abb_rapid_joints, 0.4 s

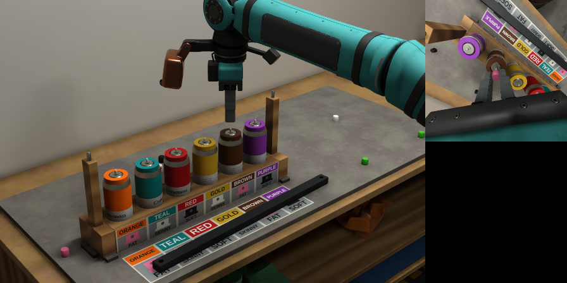R joints 13 3 82 0 95 -45, 671 -141 198, 0 0 -100, -54 84 0, 15. Base. Camera 29 897 738, 49 -75 -44, -84 -55 -1
MoveAbsJ [13.0,3.4,81.5,-0.1,94.8,-45.4], vmax, fine, tool0;
g_MoveTo 14.9;
Set_base [0.0,0.0,0.0];

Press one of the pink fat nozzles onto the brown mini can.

MoveAbsJ [13.0,3.1,83.4,-0.1,93.2,-45.5], vmax, fine, tool0;
g_MoveTo 0.0;
